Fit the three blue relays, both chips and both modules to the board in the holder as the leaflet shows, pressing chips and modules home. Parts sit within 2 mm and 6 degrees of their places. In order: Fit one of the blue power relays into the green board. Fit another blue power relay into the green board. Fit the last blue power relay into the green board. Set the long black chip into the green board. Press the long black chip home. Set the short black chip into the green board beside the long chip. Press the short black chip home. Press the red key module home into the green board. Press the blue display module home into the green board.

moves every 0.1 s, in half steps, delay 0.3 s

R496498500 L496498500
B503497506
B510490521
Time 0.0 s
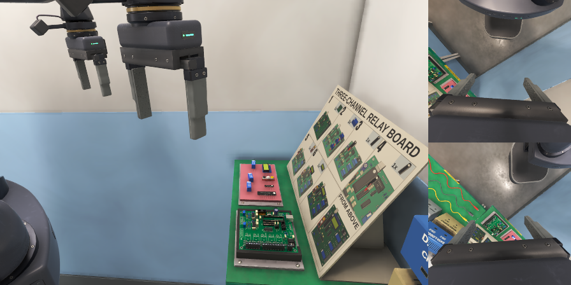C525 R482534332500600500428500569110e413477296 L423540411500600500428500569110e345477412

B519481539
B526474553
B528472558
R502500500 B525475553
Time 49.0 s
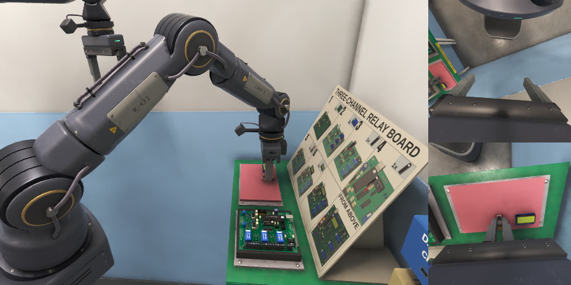C525 R537611412500600500512500599010e487510369 L428540425500600500415500553110e351476410

R498486498
R498472498
R496452496
R494442490
R487446462
R477456432
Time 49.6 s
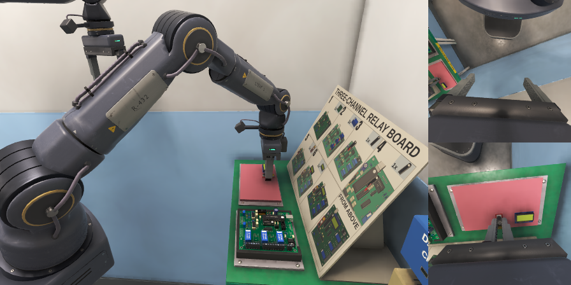C525 R537609412500600500512500599010e486509368 L428540425500600500415500553110e351476410

R472474405
R468490397
R466498395
R468500397
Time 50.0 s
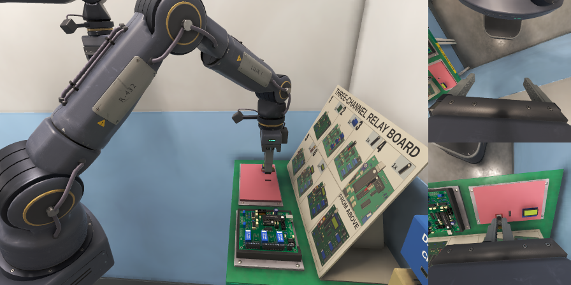C525 R534598402500600500512500599010e482500361 L428540425500600500415500553110e351476410

R472504409
R475510427
R483520452
R491524474
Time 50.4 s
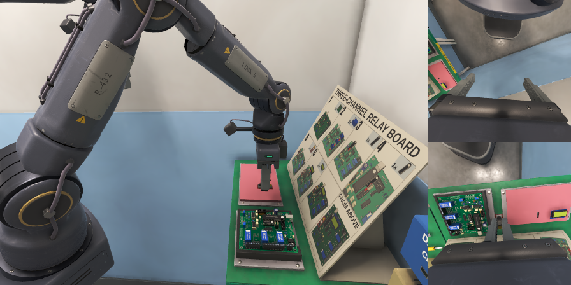C525 R528598380500600501512499599010e477491347 L428540425500600500415500553110e351476410

R496518490
hold
hold
hold
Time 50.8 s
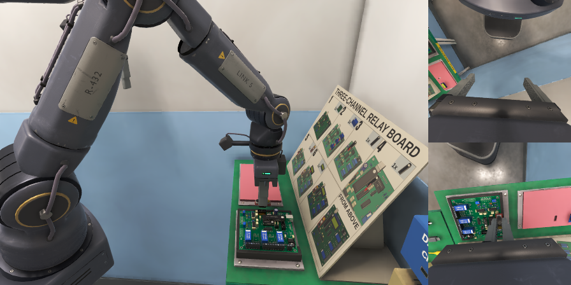C525 R525602372500600500512500599010e476489343 L428540425500600500415500553110e351476410

R496500500500498500500
R496502500
R496504500
R496504500
R496504500
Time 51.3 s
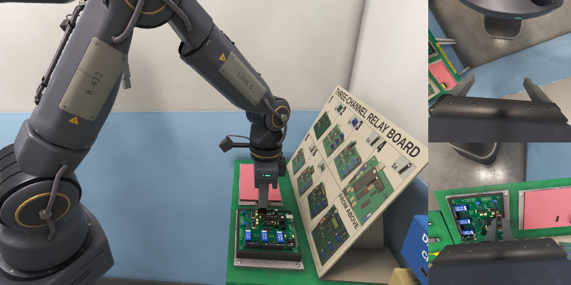C525 R525603371500600500512500599010e476490343 L428540425500600500415500553110e351476410

R498502500
R498502500
hold
hold
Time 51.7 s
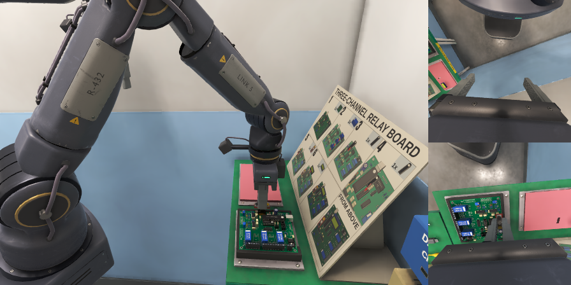C525 R525604371500600500511500599010e477490343 L428540425500600500415500553110e351476410

R498506500
R498510500
R498512500
R498516500
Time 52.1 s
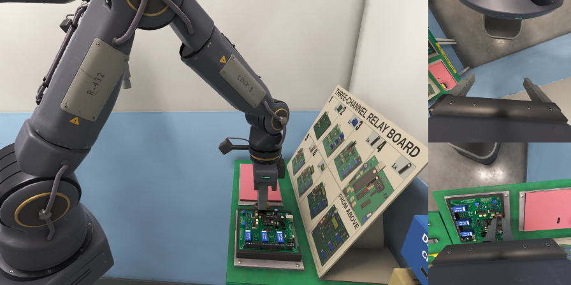C525 R525604371500600500511500599010e477490343 L428540425500600500415500553110e351476410

R498520500
R498522500
R498526500
R498528498
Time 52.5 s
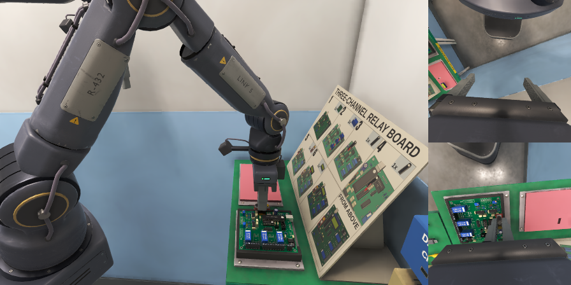C525 R525605371500600500511500599010e477491344 L428540425500600500415500553110e351476410

R498524498
hold
hold
R498510500
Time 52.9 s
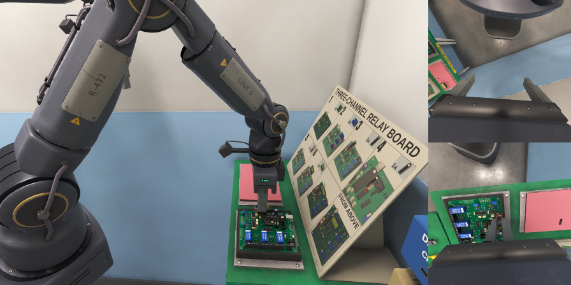C525 R525606371500600500511500599010e478491344 L428540425500600500415500553110e351476410

R498500500500500500507
R498498500
hold
hold
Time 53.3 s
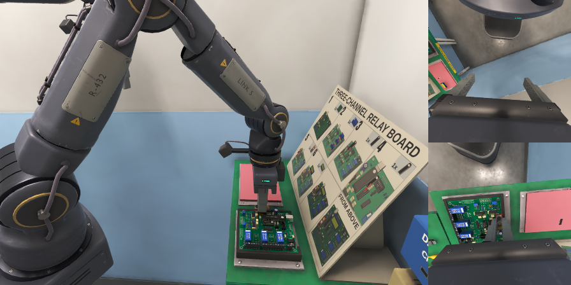C525 R525606371500600500511500599010e478491344 L428540425500600500415500553110e351476410

hold
hold
hold
hold
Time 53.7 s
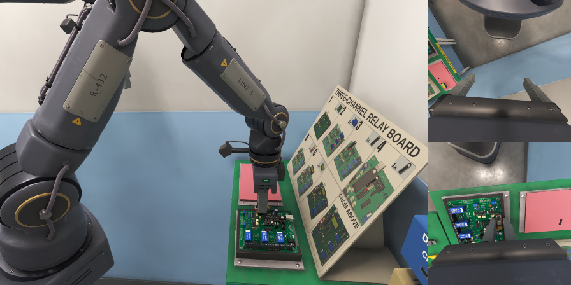C525 R525606372500600500511500599017e478491344 L428540425500600500415500553110e351477410

R496486498
R498474502500500500534
R502466516
R507466536
R515476564
R518490586e521526542
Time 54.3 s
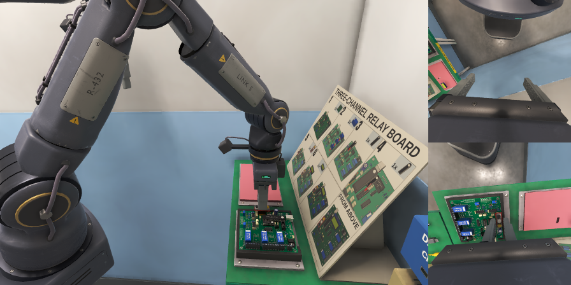C525 R525603372500600500511500599017e476490343 L428540425500600500415500553110e351476410

R522498602
R524498607
R526498609
R524498607
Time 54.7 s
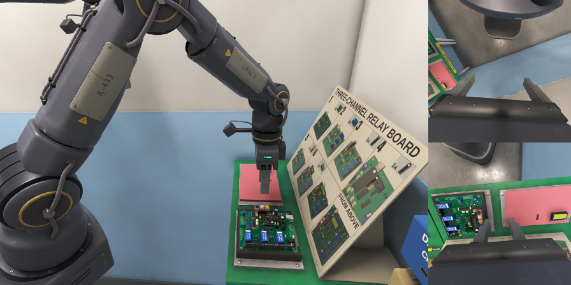C525 R528599386500600500511500599049e477492348 L428540425500600500415500553110e351476410

R524500605
R522502604
R520516588
R515530564
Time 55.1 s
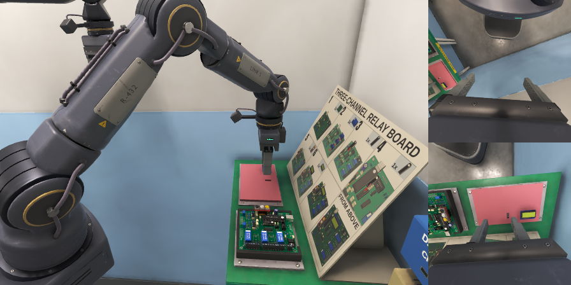C525 R534599409500600500511500599051e482501362 L428540425500600500415500553110e351477410

R507538534
R502534512
R500520500
hold
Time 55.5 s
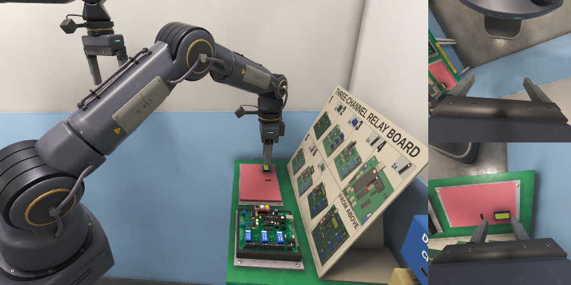C525 R538604426500600500511500599051e485514375 L428540425500600500415500553110e351477410

hold
hold
R498506500
R498512500
R498516500
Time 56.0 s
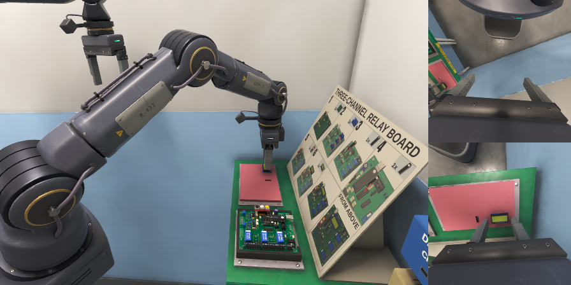C525 R539608426500600500511500599051e486517376 L428540425500600500415500553110e351477410

R498512498
R498508498
R498504498
hold
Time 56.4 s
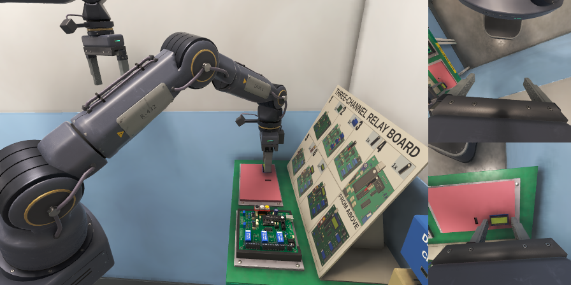C525 R539610426500600500511500599051e487518377 L428540425500600500415500553110e351477410

hold
R498498500500500500484
hold
hold
hold
